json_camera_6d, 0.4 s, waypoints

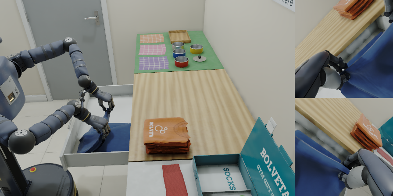R -238 190 1352, 8 83 55, 100 -10 -1, 4, tips 17 41 123, 21 60 125, 4 59 124, -13 55 123, -28 55 109. L -240 77 1523, 9 83 55, -98 -1 18, 1, tips 20 -43 123, 25 -60 126, 4 -58 126, -13 -51 121, -27 -53 109. Base. Camera 1052, -5 -83 -55
{"right": {"position": [-0.238, 0.190, 1.352], "rotation": [-0.045, -0.551, 0.834, 0.995, -0.095, -0.009], "gripper": 0.004, "thumb": [0.017, 0.041, 0.123], "index": [0.021, 0.060, 0.125], "middle": [0.004, 0.059, 0.124], "ring": [-0.013, 0.055, 0.123], "little": [-0.028, 0.055, 0.109]}, "left": {"position": [-0.240, 0.077, 1.523], "rotation": [-0.158, 0.555, -0.816, -0.983, -0.012, 0.182], "gripper": 0.001, "thumb": [0.020, -0.043, 0.123], "index": [0.025, -0.060, 0.126], "middle": [0.004, -0.058, 0.126], "ring": [-0.013, -0.051, 0.121], "little": [-0.027, -0.053, 0.109]}, "base": [0.000, 0.000, 0.000]}

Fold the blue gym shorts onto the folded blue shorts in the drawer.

{"right": {"position": [-0.220, 0.199, 1.359], "rotation": [-0.057, -0.550, 0.833, 0.989, -0.143, -0.026], "gripper": 0.000, "thumb": [0.019, 0.068, 0.109], "index": [0.020, 0.041, 0.118], "middle": [0.004, 0.050, 0.121], "ring": [-0.013, 0.054, 0.122], "little": [-0.028, 0.055, 0.109]}, "left": {"position": [-0.222, 0.086, 1.530], "rotation": [-0.147, 0.554, -0.820, -0.981, 0.025, 0.193], "gripper": 0.000, "thumb": [0.019, -0.070, 0.108], "index": [0.020, -0.039, 0.117], "middle": [0.004, -0.048, 0.121], "ring": [-0.013, -0.052, 0.121], "little": [-0.027, -0.053, 0.109]}, "base": [0.000, 0.000, 0.000]}
